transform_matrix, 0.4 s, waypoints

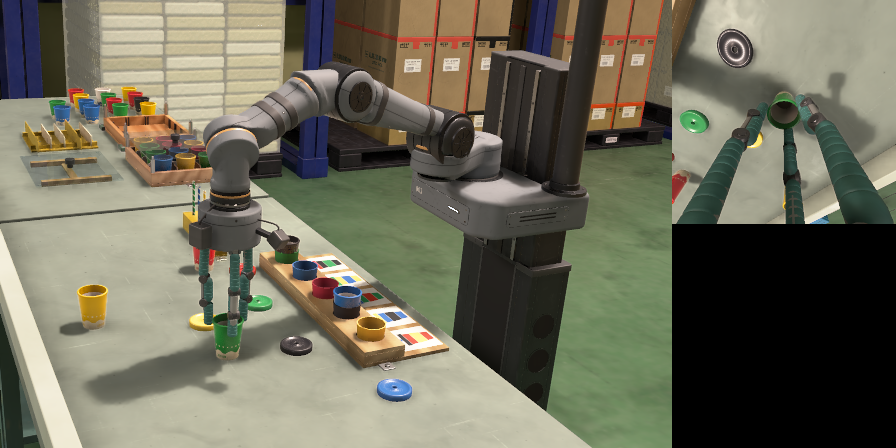R 669 220 67, 0 0 -100, 13 99 0, 51. Base. Camera 1111 1427 706, -44 -83 -34, -89 44 6
matrix: -0.991 0.130 -0.001 0.669 0.130 0.991 0.001 0.220 0.001 0.001 -1.000 0.067; gripper: 0.051
base: 0.000 0.000 0.000

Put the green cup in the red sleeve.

matrix: -0.992 0.130 0.001 0.666 0.130 0.992 0.001 0.219 -0.001 0.001 -1.000 0.069; gripper: 0.045
